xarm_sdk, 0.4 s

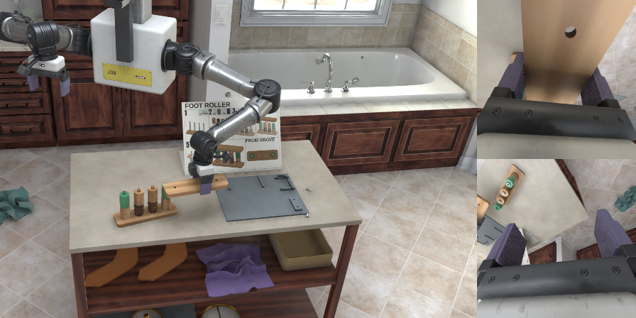R 590 -49 509, 0 0 -100, 0 -100 0, 94. L 443 420 146, 0 1 -100, 82 57 0, 70. Base. Camera 1970 786 1281, -83 -13 -54, -21 97 9
right.set_servo_cartesian([590.0, -48.5, 509.3, 179.9, 0.0, 0.0])
right.set_gripper_position(850)
left.set_servo_cartesian([442.6, 419.6, 146.1, 179.7, -0.2, 125.0])
left.set_gripper_position(632)
base.move(0.0, 0.0, 0.0)

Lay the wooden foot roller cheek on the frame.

right.set_servo_cartesian([589.7, -48.7, 509.7, 180.0, 0.0, 0.0])
left.set_servo_cartesian([528.5, 372.5, 163.2, 179.7, 0.1, 127.9])
left.set_gripper_position(524)
base.move(0.1, -0.1, 0.0)
